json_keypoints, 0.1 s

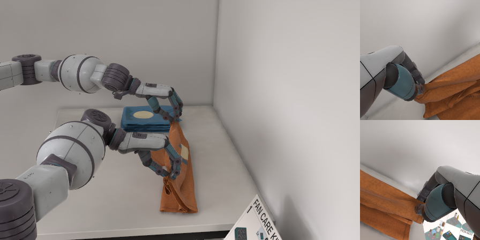R 851 -93 114, 46 -9 -88, 87 -16 47, 1, tips 22 51 151, 27 72 155, 6 71 154. L 914 289 125, 47 -6 -88, -87 12 -47, 0, tips 19 -52 151, 28 -69 154, 6 -68 153. Base. Camera 701 -1262 775, 14 91 -39, 99 -14 3
{"right": {"points": [795.8, -82.6, 220.3, 842.4, -91.2, 109.6, 860.4, -94.5, 119.3], "thumb": [22.4, 50.8, 151.1], "index": [27.3, 72.4, 154.6], "middle": [6.1, 71.5, 153.8]}, "left": {"points": [857.6, 296.4, 231.1, 904.9, 290.3, 120.6, 922.4, 287.9, 130.0], "thumb": [19.3, -52.0, 151.5], "index": [27.8, -68.9, 154.5], "middle": [6.4, -67.8, 153.3]}, "base": [0.0, 0.0, 0.000]}

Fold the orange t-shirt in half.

{"right": {"points": [779.7, -79.8, 210.2, 828.9, -89.7, 100.7, 846.1, -92.8, 110.6], "thumb": [24.9, 74.5, 140.9], "index": [28.6, 51.0, 145.5], "middle": [6.5, 63.3, 150.6]}, "left": {"points": [837.5, 299.1, 220.8, 887.8, 293.0, 111.6, 905.0, 290.6, 121.5], "thumb": [24.7, -77.2, 140.4], "index": [28.7, -47.8, 145.4], "middle": [6.9, -59.4, 149.1]}}
